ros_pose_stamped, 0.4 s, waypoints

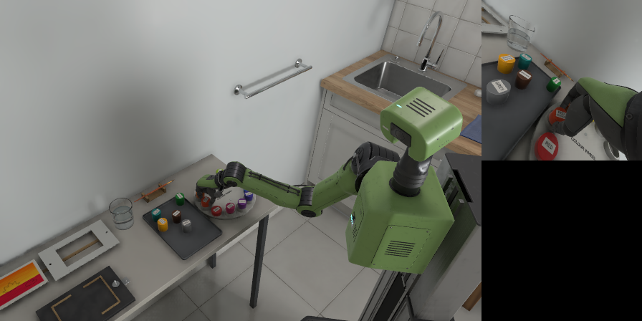R 578 -328 49, 6 -3 -100, 87 -49 6, 17, tips 15 25 124, 15 69 125, 6 45 63, -10 43 55. Base. Camera 376 678 1117, 6 -76 -65, -99 -11 4
pose: {position: {x: 0.5780, y: -0.3278, z: 0.0487}, orientation: {x: 0.863, y: 0.504, z: 0.016, w: 0.028}}
gripper: {position: 0.0175}
thumb: {thumb_x: 0.0150, thumb_y: 0.0247, thumb_z: 0.1244}
index: {index_x: 0.0150, index_y: 0.0690, index_z: 0.1255}
middle: {middle_x: 0.0060, middle_y: 0.0453, middle_z: 0.0628}
ring: {ring_x: -0.0102, ring_y: 0.0429, ring_z: 0.0553}
base: {forward: 0.0000, left: 0.0000, turn_left: 0.000}

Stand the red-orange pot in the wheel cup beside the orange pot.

pose: {position: {x: 0.5807, y: -0.3249, z: 0.0670}, orientation: {x: 0.864, y: 0.502, z: 0.016, w: 0.029}}
gripper: {position: 0.0244}
thumb: {thumb_x: 0.0148, thumb_y: 0.0191, thumb_z: 0.1244}
index: {index_x: 0.0150, index_y: 0.0744, index_z: 0.1255}
middle: {middle_x: 0.0060, middle_y: 0.0454, middle_z: 0.0628}
ring: {ring_x: -0.0102, ring_y: 0.0430, ring_z: 0.0552}
